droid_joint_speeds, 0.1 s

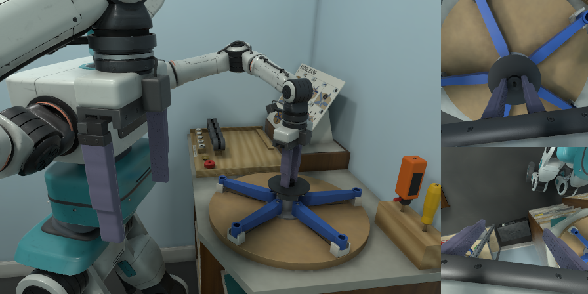R joints 147 71 -106 116 -55 115 -129, 300 -330 1122, 0 0 -100, 0 100 0, 128. L joints 105 37 -108 94 101 -80 24, 494 189 896, 0 0 -100, 50 87 1, 32. Torso joints 320. Base. Camera 481 -667 1350, -20 90 -39, 98 22 0

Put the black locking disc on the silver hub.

[0.00, -0.01, 0.00, 0.00, 0.00, 0.00, 0.00, 0.00, -0.04, 0.01, -0.01, 0.04, -0.04, 0.05, 0.03, 1.00, 0.000, 0.000, 0.000, 0.00]
